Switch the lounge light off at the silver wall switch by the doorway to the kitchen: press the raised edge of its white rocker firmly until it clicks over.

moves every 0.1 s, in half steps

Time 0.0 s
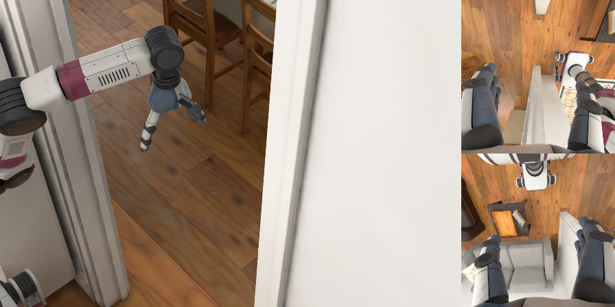C548 R369744421500600500575500566126t500425645i523574647m500574647r477574647e299720404 L471762502500600500425500434126t500576645i523426647m500426647r477426647e397724481

hold
Lt500492504i500504502m500504502r500504502
Lt500462511i500514506m500514506r500514506
Lt500428507i500537510m500537510r500537510
Lt500403490i500558508m500558508r500558508
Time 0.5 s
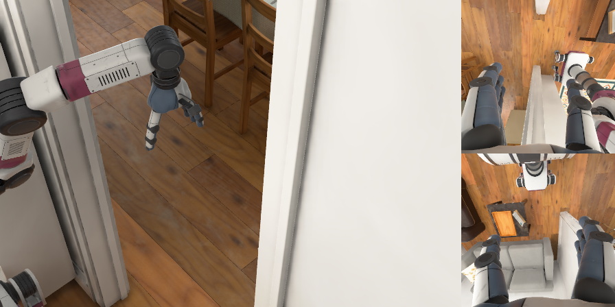C548 R369744421500600500575500566126t500425645i523574647m500574647r477574647e299720404 L471762502500600500425500434095t500550654i523438652m500438652r477438652e397724481

Lt500411476i500547505m500547505r500547505
hold
Lt500473485
Lt500490494i500506499m500516498r500506499
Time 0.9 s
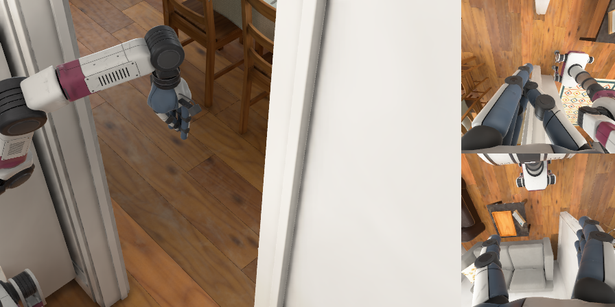C548 R369744421500600500575500566126t500425645i523574647m500574647r477574647e299720404 L471762502500600500425500434000t500480644i523483657m500469658r477483657e397724481

Lt500496496i500512490m500527489r500512490
Lt500508500i500510472m500528472r500510472
Lt500513499i500503458m500518457r500503458
Lt500518500i500493464m500513459r500493464
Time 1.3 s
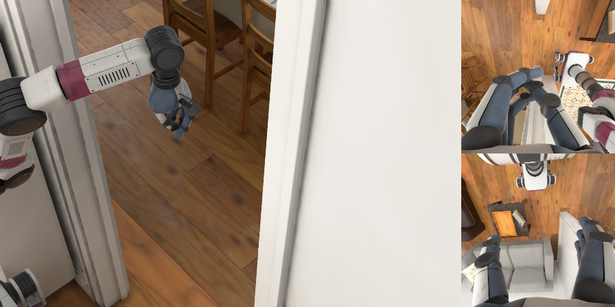C548 R369744421500600500575500566126t500425645i523574647m500574647r477574647e299720404 L471762502500600500425500434000t500483643i523499640m500475650r477499640e397724481

Lt500519503m500514467
Lt500510500m500507480
Lt500506500i500496497m500500493r500496497
Lt500501499i500498496r500498496
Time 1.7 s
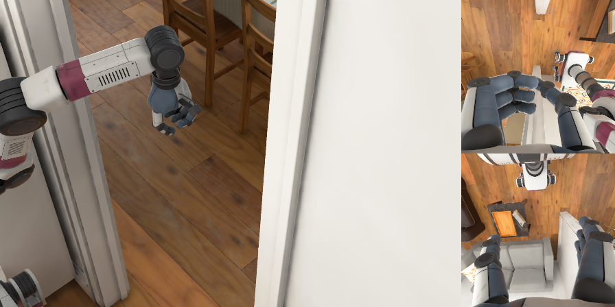C548 R369744421500600500575500566126t500425645i523574647m500574647r477574647e299720404 L471762502500600500425500434000t500500644i523490611m500487612r477490611e397724481

L507502489494500495500m500500497
L517504472488500489500t500498499m500501498
L529510452480500483500t500500501
L539514434475500478500
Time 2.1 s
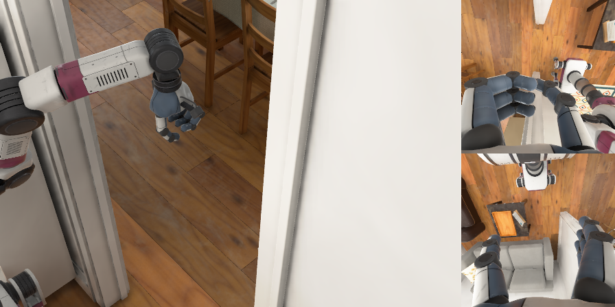C548 R369744421500600500575500566126t500425645i523574647m500574647r477574647e299720404 L473763498505600494425500434000t500500643i523489608m500487609r477489608e396723481

L545516426472498475500
L546516422471498473500t500500501m500501499
L545516420471498473500e485500484
L545516420471498471500e487502483
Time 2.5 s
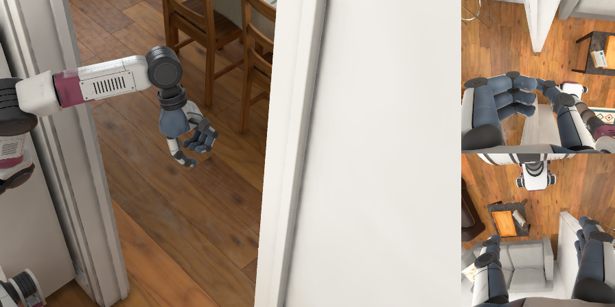C548 R369744421500600500575500566126t500425645i523574647m500574647r477574647e299720404 L484766480525593473426500433000t500500645i523489608m500488608r477489608e393723479

L546518422471498471500e488502487
L546518422471500473500e491502490
L546518424471500473500
L548518423471498473500
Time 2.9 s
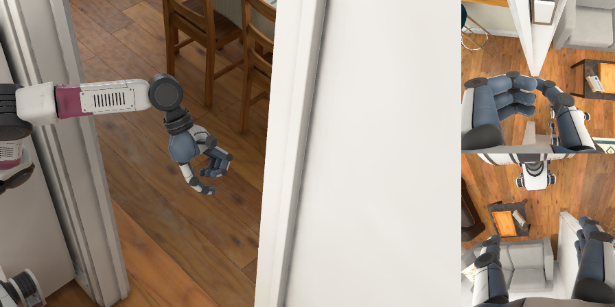C548 R369744421500600500575500566126t500425645i523574647m500574647r477574647e299720404 L495770463541579455426500433000t500500645i523489608m500489608r477489608e392724477

L550516423471498473500
L552516424471498471500e515504502
L552514428471498471500e521504506
L548510436471498473500e527504515
